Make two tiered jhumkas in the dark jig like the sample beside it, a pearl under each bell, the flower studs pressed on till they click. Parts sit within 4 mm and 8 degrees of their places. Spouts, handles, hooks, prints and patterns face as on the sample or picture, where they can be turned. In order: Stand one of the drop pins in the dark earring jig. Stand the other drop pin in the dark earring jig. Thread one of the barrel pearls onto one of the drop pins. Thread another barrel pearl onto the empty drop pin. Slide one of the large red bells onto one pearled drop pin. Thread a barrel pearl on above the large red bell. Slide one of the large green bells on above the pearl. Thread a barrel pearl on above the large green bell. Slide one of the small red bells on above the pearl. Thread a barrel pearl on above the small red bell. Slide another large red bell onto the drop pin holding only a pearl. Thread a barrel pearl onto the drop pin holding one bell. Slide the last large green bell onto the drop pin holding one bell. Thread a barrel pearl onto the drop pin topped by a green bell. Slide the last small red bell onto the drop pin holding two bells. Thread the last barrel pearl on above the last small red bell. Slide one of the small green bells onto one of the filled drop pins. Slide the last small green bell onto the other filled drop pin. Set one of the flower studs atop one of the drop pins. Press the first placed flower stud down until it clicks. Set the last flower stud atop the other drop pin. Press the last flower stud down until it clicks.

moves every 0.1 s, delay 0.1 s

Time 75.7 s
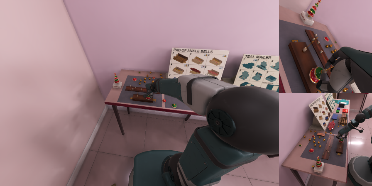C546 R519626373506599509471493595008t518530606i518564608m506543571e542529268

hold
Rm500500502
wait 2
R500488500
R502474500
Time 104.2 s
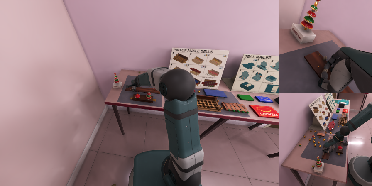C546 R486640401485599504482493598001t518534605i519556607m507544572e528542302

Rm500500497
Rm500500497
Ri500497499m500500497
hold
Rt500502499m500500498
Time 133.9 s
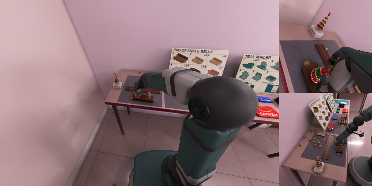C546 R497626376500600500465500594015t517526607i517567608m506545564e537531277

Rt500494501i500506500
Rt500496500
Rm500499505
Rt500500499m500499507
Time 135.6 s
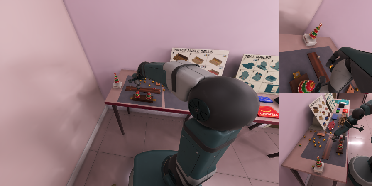C546 R492612387499600502465498594016t517525607i517568607m506543574e535533284

R480525543503499501500t500502500i500495500
R482531540503499501500
R483534536503500501500t500503500i500498500
R488534526503500501500t501503500
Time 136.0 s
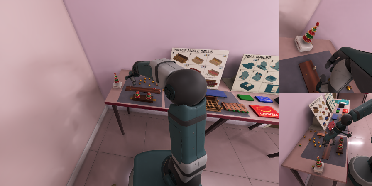C546 R485620403499600504464496593012t517527607i518564608m506543574e529539297

R493530516t500500499i500499500
R496521507t501501499i501496499m500500498
R498512502t500500499i500499500m499500500
Rt500503499i500498499m500500499
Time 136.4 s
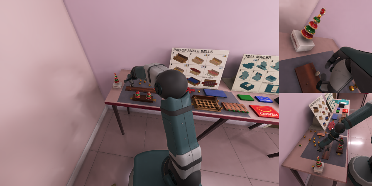C546 R481633411498600506464494593009t517529606i518562607m506543573e525546307

R501501499t500501501i500502501m500500501
hold
R500500500t500500501
R499501500
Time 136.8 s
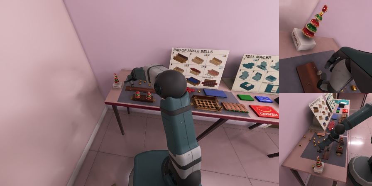C546 R481634411498600506464493593008t518531607i518563608m506543574e525546307

R498507501500500500500
R497514501
R497515501
R499511500
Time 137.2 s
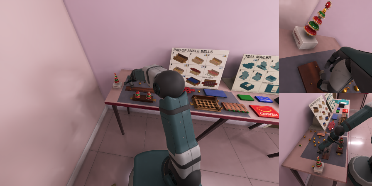C546 R480638411497600506464493593008t517531607i518563608m506543574e524547309

R500505500
hold
hold
Rt500505500i500495500
hold
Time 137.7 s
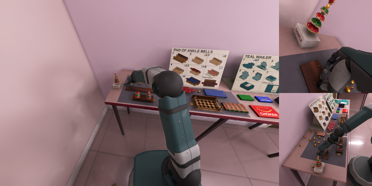C546 R480640411497600506464493593007t517531607i518563608m506543574e524548310

Ri500494500
Ri500494500
Rt500501500i501494500
Rt500498499i500498498
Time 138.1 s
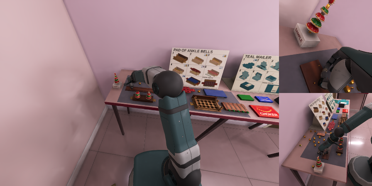C546 R480640411497600506464493593000t517535607i518557609m506543574e524548310

Rt501500498m500500497
hold
Rt500504498i500497499m500500497
Rt500503500m500500497
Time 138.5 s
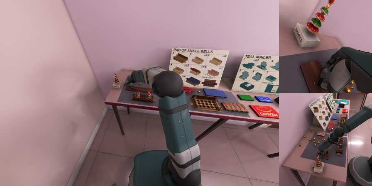C546 R480640411497600506464493593001t518534606i519556607m506543572e524548310

Rm500500497
Rm500500497
Rt500503499
R500498500m500501498
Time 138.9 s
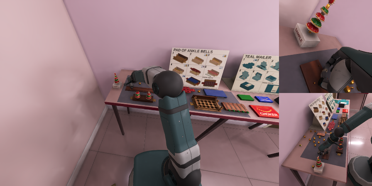C546 R480640411497600506464493593000t518535606i519556608m506543568e524548310

R500489500
R501477498
R504465491
R508459483
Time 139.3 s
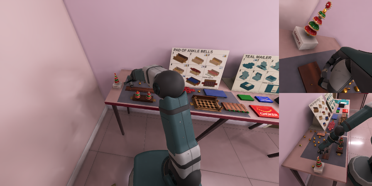C546 R481633410497600506464493593000t518535606i519556608m506544566e526545305

R513460474
R516466467
R518470463
R519473461499501500500
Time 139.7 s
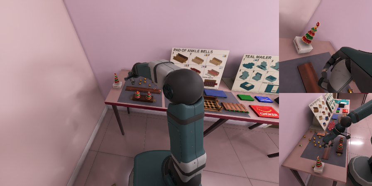C546 R486617399497600507464492593000t518535606i519556608m506544566e532535290

R521480459
R521488458499501500500
R517497465
R513503475
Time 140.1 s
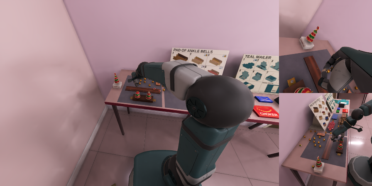C546 R494610382497600507466492594000t518535606i519556608m506544566e539530273

R507507487
R503507495500500500500
hold
hold
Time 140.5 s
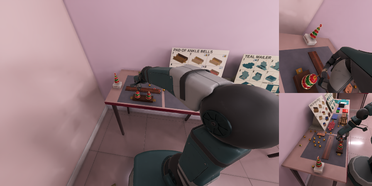C546 R497612376498600507466493594000t518535606i519556608m506544566e540529270

hold
R501506500
R501511500
R501511500
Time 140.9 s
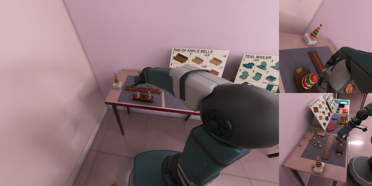C546 R497614376498600507466493594000t518535606i519556608m506544566e540529271

R501509500
R500511500
R500515500
R500514500
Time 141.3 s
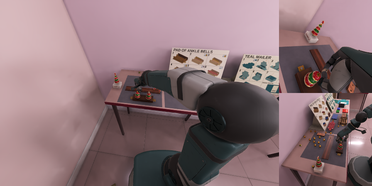C546 R497619376498600507466493594000t518535606i519556608m506544566e539530273

R501509499t500502499i500498499
R500504500t500501500i500499500
Rt500499500i500501500
R500500500t500496501i500503500
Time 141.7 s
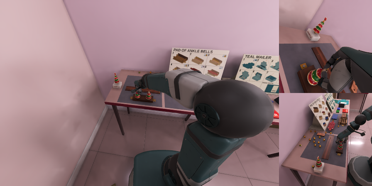C546 R497622376498600507466493594001t518535606i518556608m506544566e538530274

Rt500494501i499505500
Rt500494501i499507499m500499503
Rt500499499m500499505
Rt500501499i500503500m500500506
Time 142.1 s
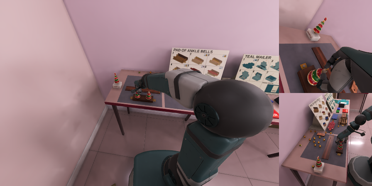C546 R497622376498600507466493594008t518529607i518561608m506544567e539530274

Rm500500505
hold
hold
R500486500
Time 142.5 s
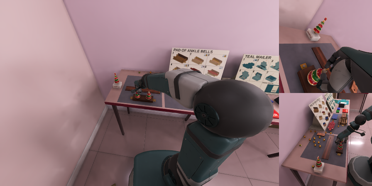C546 R497622376498600507466493594009t518530606i518564608m506543574e539530274

R500472503499501500500t499495501i499505500
R502468517500502500500
R504475532500503500500t499495500
R504487540500503500500
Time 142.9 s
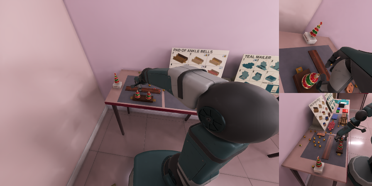C546 R498613379498600507467493594014t517527607i517567608m506543574e539530273

R505495538500503500500t500499499
R504499526
R502500514501501500500
R502500506
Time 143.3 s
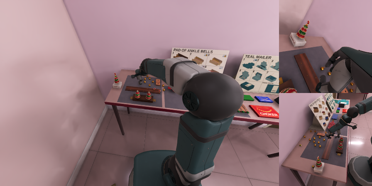C546 R499610393498600506471494595016t517525606i517569608m506543574e537532283

hold
hold
hold
B501500500
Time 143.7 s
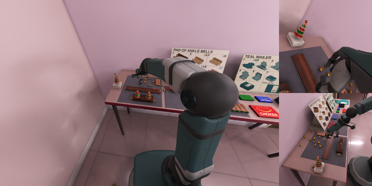C546 R500610395498600507471493595016t517525606i517569608m506543574e536533284

B509500500
R500500500 B524500500
B540500500
B550500500
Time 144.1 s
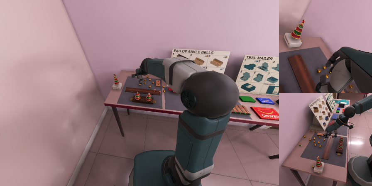C546 R500609395498600507471492595016t517525606i517569608m506543574e536533283

B551500500
B545500500
B533500500
B516500500
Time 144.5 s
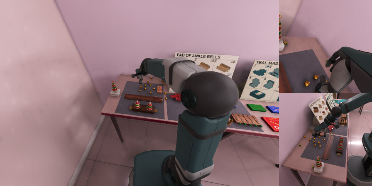C546 R500610395498600507471493596016t517525606i517569608m506543574e536533284

hold
hold
hold
hold
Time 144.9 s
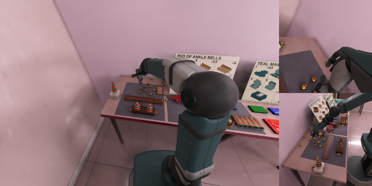C546 R500610395498600507471493595016t517525606i517569608m506543574e536533284

hold
hold
hold
R500506509500499499500
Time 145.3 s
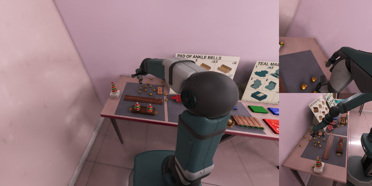C546 R500610395498600507471493595016t517525606i517569608m506543574e536533284

R501511520500498497500
R501516533500497496500
R501517541501496495500
R501518545501495494500
